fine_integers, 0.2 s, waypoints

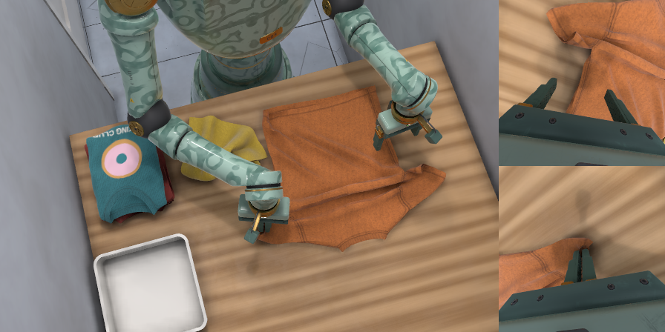R 486 -222 28, 24 -12 -96, -59 -81 -5, 4. L 472 158 66, 18 -4 -98, -16 -99 1, 90. Base. Camera 630 -334 1302, -22 12 -97, 52 86 -1
48628,-22175,2776,29226,-9591,4146,426,47218,15831,6598,30939,-2415,2892,9029,0,0,0

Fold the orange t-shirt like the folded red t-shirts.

48642,-22170,2748,29226,-9593,4149,631,37329,7449,5784,31079,-3958,1104,10728,0,-1,3
